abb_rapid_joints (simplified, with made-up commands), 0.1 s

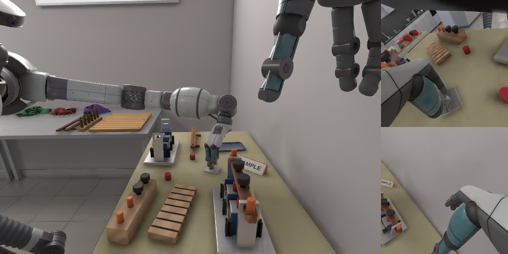R joints 23 110 19 91 105 -64 8, 680 -611 430, 0 0 -100, 100 0 0, 119, tips 21 -14 152, 30 130 154, 6 130 155. L joints 107 3 -79 43 111 -93 -98, 812 -109 36, 0 0 -100, 74 67 0, 9, tips 21 -37 153, 24 -79 155, 9 -54 93. Torso joints 405. Base. Camera 446 -784 461, 35 88 -32, 93 -37 -2
T_ROB_R: MoveAbsJ [23.2,110.1,19.1,91.2,105.5,-64.4,8.3], v10, fine, tool0;
T_ROB_R: g_MoveTo 119.0;
T_ROB_R: Set_thumb [21.3,-13.6,151.9];
T_ROB_R: Set_index [29.9,129.6,153.6];
T_ROB_R: Set_middle [5.7,130.3,154.5];
T_ROB_L: MoveAbsJ [107.0,3.4,-79.2,43.4,110.7,-93.0,-98.2], v10, fine, tool0;
T_ROB_L: g_MoveTo 9.2;
T_ROB_L: Set_thumb [21.3,-37.0,153.3];
T_ROB_L: Set_index [23.7,-79.0,154.8];
T_ROB_L: Set_middle [8.6,-54.1,92.9];
Set_torso [404.8];
Set_base [0.0,0.0,0.0];

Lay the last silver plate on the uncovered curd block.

T_ROB_R: MoveAbsJ [23.2,110.1,19.1,91.2,105.4,-64.4,8.4], v10, fine, tool0;
T_ROB_R: Set_thumb [21.2,-13.5,151.9];
T_ROB_R: Set_index [30.0,129.5,153.6];
T_ROB_R: Set_middle [5.7,130.2,154.5];
T_ROB_L: MoveAbsJ [106.7,3.4,-79.1,43.1,110.5,-92.9,-98.7], v40, fine, tool0;
T_ROB_L: g_MoveTo 2.5;
T_ROB_L: Set_thumb [21.3,-41.7,153.3];
T_ROB_L: Set_index [23.7,-75.2,154.8];
T_ROB_L: Set_middle [8.6,-54.1,93.1];
Set_base [-0.1,0.0,0.0];
